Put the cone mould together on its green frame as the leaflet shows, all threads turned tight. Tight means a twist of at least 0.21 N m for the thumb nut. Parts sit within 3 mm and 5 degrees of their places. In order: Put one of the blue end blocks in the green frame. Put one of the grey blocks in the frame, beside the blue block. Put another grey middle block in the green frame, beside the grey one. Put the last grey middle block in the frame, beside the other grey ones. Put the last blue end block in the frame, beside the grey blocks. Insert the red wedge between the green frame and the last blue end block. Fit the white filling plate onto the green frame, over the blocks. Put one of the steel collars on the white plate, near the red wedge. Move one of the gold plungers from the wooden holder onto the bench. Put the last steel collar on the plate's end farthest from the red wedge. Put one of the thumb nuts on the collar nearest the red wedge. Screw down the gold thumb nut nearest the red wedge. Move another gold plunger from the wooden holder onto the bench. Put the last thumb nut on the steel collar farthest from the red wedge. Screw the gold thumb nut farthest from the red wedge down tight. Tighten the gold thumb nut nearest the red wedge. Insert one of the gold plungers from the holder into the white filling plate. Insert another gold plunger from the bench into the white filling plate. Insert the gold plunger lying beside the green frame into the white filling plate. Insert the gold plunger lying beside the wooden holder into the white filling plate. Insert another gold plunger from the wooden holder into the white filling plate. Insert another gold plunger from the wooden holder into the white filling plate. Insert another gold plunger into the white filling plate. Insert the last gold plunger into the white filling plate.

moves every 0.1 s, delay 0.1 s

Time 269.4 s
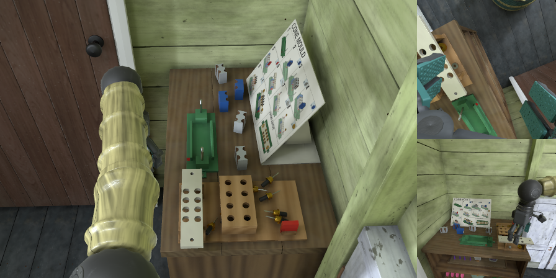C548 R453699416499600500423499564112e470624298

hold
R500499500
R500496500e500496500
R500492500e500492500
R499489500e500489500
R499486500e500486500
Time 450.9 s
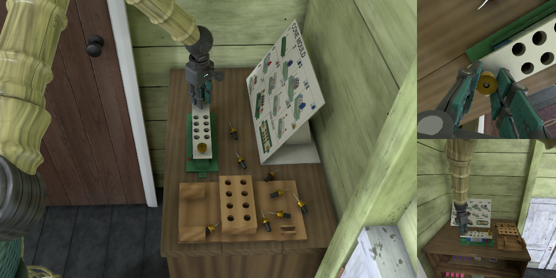C548 R494732508502600502425503433025e425586462

R499499499500509500500
hold
hold
R499499498500505500500
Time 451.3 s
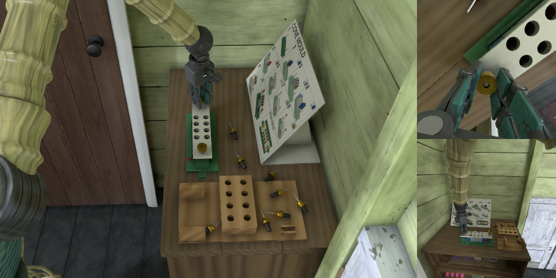C548 R494732508502600502418503443024e424586462

R499499498500510500500
R499499498500513500500e503498499
R499499499500512500500e510494497
R499499498501508501500
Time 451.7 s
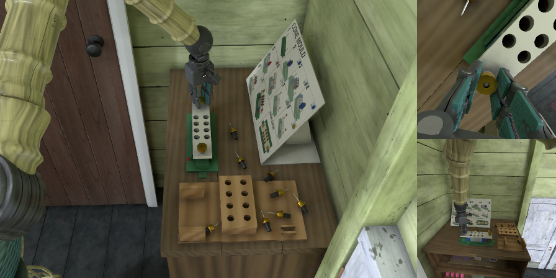C548 R494732508502600502411503454025e424586462

hold
R499499499500502500500
hold
hold
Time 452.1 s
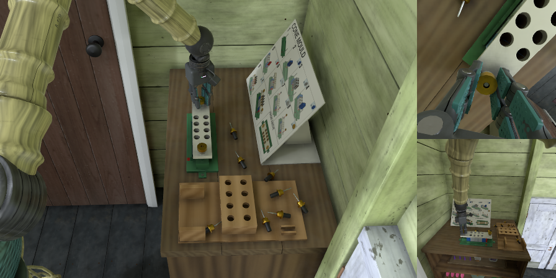C548 R494732508501600503409502459024e427585462

R499499498500510500500
R499499498500520500500e490506503
R499499499500524500500e497502501
R499499499500523500500e500500500
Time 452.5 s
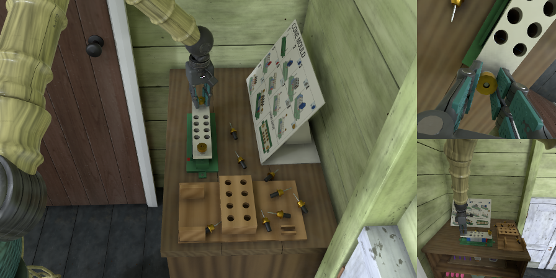C548 R494732508502600502403502475025e425586462

R499499498500516500500
R500499499500494500500
hold
hold
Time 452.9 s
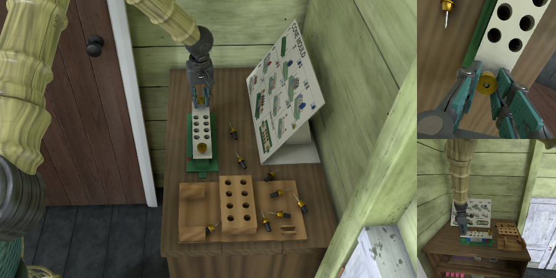C548 R494732508501600502402502482025e425586462

hold
hold
R500499500500505500500
R500499500500510500500
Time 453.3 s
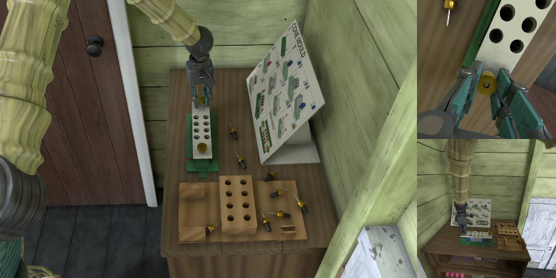C548 R494732508501600502402502482025e426586462

R500499500500512500500e498502501
R500499500500512500500e504497498
R500499499500509500500
hold
